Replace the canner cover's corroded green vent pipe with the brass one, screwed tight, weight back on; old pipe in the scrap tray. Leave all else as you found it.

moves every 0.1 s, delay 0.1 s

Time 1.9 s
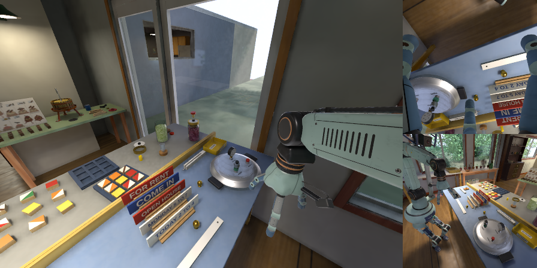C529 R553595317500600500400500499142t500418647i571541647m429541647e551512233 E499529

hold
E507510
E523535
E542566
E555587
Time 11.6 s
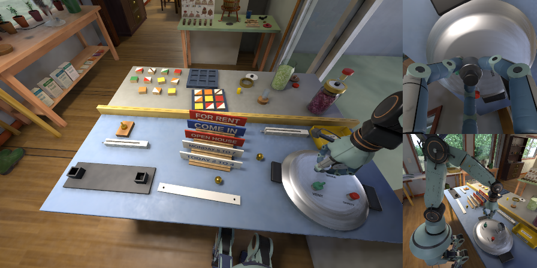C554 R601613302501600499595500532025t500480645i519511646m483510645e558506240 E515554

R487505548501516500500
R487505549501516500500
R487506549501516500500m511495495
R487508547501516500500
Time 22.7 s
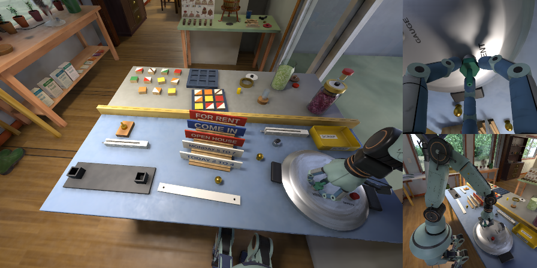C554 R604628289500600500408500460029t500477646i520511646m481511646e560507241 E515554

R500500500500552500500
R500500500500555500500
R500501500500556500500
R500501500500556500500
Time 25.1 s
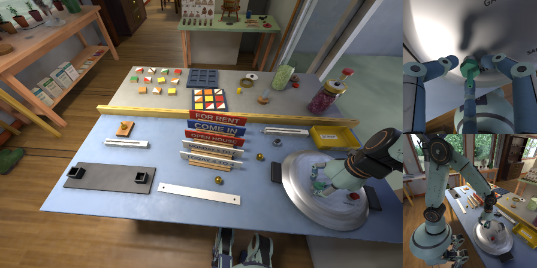C554 R604628289500600500523500403037t500474646i523513646m477513646e561507241 E515554

R500500500500513500500m509495500
Rt500502499i496498499m504498499
Rt500506497i492495496m508495496
Rt500511494i486492491m513492492
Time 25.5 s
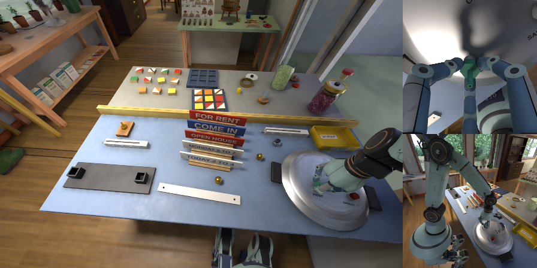C554 R604628289500600500504500400023t500480646i517510647m483510646e561507241 E515554

Ri485491491m514491492
R500500500500497500500t500511495i486492492
R500499500500483500500m513492493
R499499500500466500500
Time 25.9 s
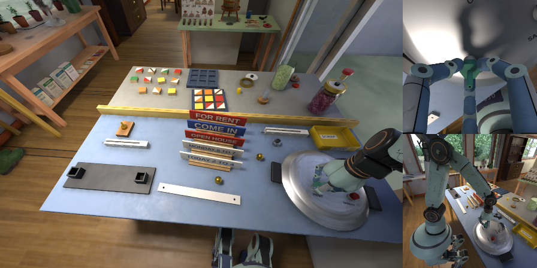C554 R604629289500600500509500400021t500482646i516509646m484509645e561507241 E515554

R499499500500454500500t500508496i489493494m511494494
R500499500500447500500t500507497i491494495m509495495
R500499500500444500500t500508496i489493494m511494494
R500499500500443500500t500510495i488492493m513493493
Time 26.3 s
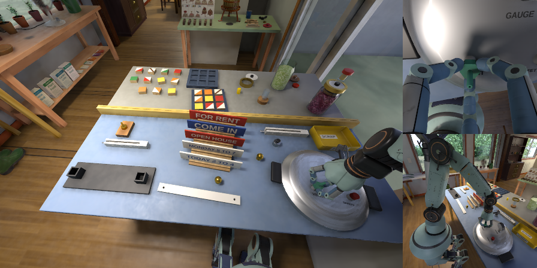C554 R604628289500600500571500430021t500482646i516510646m483509645e561507241 E515554

R500499500500443500500i487491493m514493493
R500499500500444500500
R500499500500444500500
R500499500500444500500
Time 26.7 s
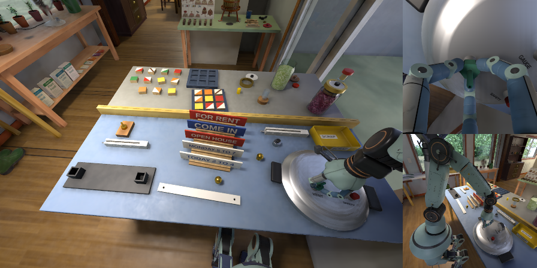C554 R604628289500600500600500506021t500482645i516509646m484509645e561507241 E515554

R500499500500444500500
R500499500500443500500
R500499500500443500500
R500499500500443500500
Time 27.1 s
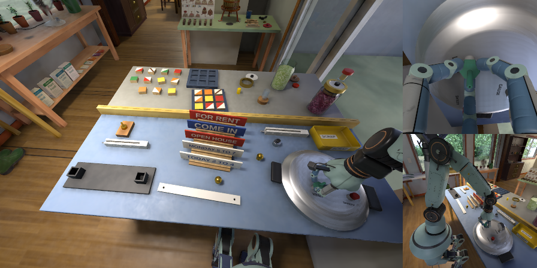C554 R604628289500600500562500578021t500482645i516509646m484509645e561507241 E515554

R500499500500444500500
R500498500500444500500
R500498500500444500500
R500499500500444500500
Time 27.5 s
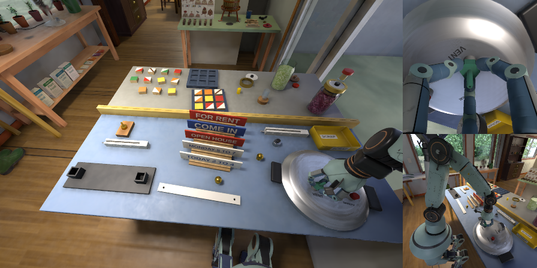C554 R604628289500600500484500599021t500482645i516509646m484509645e560507241 E515554

R500499500500443500500
R500498500500444500500
R500498500500444500500
R500498500500444500500
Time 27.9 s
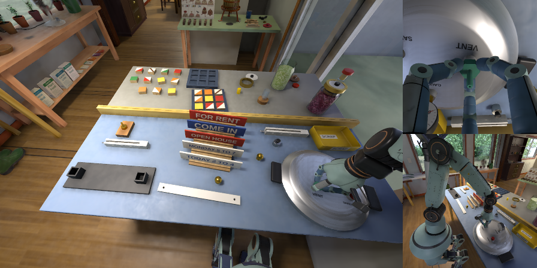C554 R604628289500600500416500554021t500482645i516509646m484509645e560507241 E515554

R500498500500444500500
R500498501500445500500
R500498500501450500500
R500498500501457500500
